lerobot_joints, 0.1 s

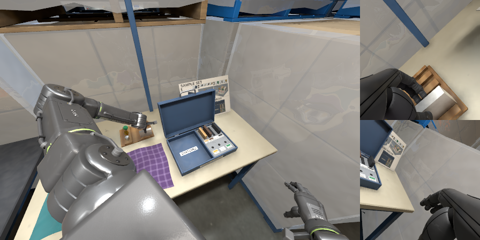R joints 0 37 -22 137 12 -61 26, 447 -140 1003, 37 11 -92, 87 31 39, 81, tips 13 -10 103, 18 89 104, 3 90 105, -11 90 102, -24 88 86. L joints 35 94 -81 103 31 -50 115, 333 588 889, 0 0 -100, -40 -92 0, 21, tips 13 -23 104, 20 -56 105, 5 -56 105, -8 -34 55, -18 -33 50. Torso joints 818. Base. Head 43 44. Camera 112 58 1492, 52 49 -70, 69 -73 0
{"right_j1.pos": -0.4, "right_j2.pos": 36.6, "right_j3.pos": -21.9, "right_j4.pos": 136.8, "right_j5.pos": 11.6, "right_j6.pos": -60.8, "right_j7.pos": 26.1, "right_grip.pos": 100, "right_thumb_x.pos": 12.7, "right_thumb_y.pos": -10.4, "right_thumb_z.pos": 103.3, "right_index_x.pos": 17.7, "right_index_y.pos": 89.0, "right_index_z.pos": 104.3, "right_middle_x.pos": 3.3, "right_middle_y.pos": 89.6, "right_middle_z.pos": 105.3, "right_ring_x.pos": -10.5, "right_ring_y.pos": 90.0, "right_ring_z.pos": 102.2, "right_little_x.pos": -23.7, "right_little_y.pos": 87.9, "right_little_z.pos": 85.7, "left_j1.pos": 34.9, "left_j2.pos": 94.3, "left_j3.pos": -80.6, "left_j4.pos": 103.1, "left_j5.pos": 30.7, "left_j6.pos": -49.8, "left_j7.pos": 114.9, "left_grip.pos": 26, "left_thumb_x.pos": 12.7, "left_thumb_y.pos": -22.5, "left_thumb_z.pos": 104.4, "left_index_x.pos": 19.6, "left_index_y.pos": -56.2, "left_index_z.pos": 105.3, "left_middle_x.pos": 5.1, "left_middle_y.pos": -55.7, "left_middle_z.pos": 105.3, "left_ring_x.pos": -8.4, "left_ring_y.pos": -33.5, "left_ring_z.pos": 55.4, "left_little_x.pos": -18.2, "left_little_y.pos": -32.8, "left_little_z.pos": 50.2, "t1.pos": 817.5, "forward.pos": 0.0, "left.pos": 0.0, "turn_left.pos": 0.0, "pan.pos": 43.4, "tilt.pos": 44.0}

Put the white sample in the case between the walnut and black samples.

{"right_j1.pos": -0.4, "right_j2.pos": 36.6, "right_j3.pos": -21.9, "right_j4.pos": 136.8, "right_j5.pos": 11.6, "right_j6.pos": -60.8, "right_j7.pos": 26.1, "right_grip.pos": 100, "right_thumb_x.pos": 12.5, "right_thumb_y.pos": -10.3, "right_thumb_z.pos": 103.3, "right_index_x.pos": 17.8, "right_index_y.pos": 89.0, "right_index_z.pos": 104.3, "right_middle_x.pos": 3.3, "right_middle_y.pos": 89.6, "right_middle_z.pos": 105.3, "right_ring_x.pos": -10.6, "right_ring_y.pos": 89.9, "right_ring_z.pos": 102.2, "right_little_x.pos": -23.7, "right_little_y.pos": 87.8, "right_little_z.pos": 85.8, "left_j1.pos": 34.9, "left_j2.pos": 94.3, "left_j3.pos": -80.6, "left_j4.pos": 103.1, "left_j5.pos": 30.7, "left_j6.pos": -49.8, "left_j7.pos": 114.9, "left_grip.pos": 14, "left_thumb_x.pos": 12.7, "left_thumb_y.pos": -27.5, "left_thumb_z.pos": 104.4, "left_index_x.pos": 19.6, "left_index_y.pos": -51.3, "left_index_z.pos": 105.3, "left_middle_x.pos": 5.1, "left_middle_y.pos": -50.5, "left_middle_z.pos": 105.4, "left_ring_x.pos": -8.5, "left_ring_y.pos": -33.7, "left_ring_z.pos": 54.8, "left_little_x.pos": -18.0, "left_little_y.pos": -32.7, "left_little_z.pos": 50.2, "t1.pos": 817.5, "forward.pos": -0.1, "left.pos": 0.0, "turn_left.pos": 0.0, "pan.pos": 43.4, "tilt.pos": 44.1}
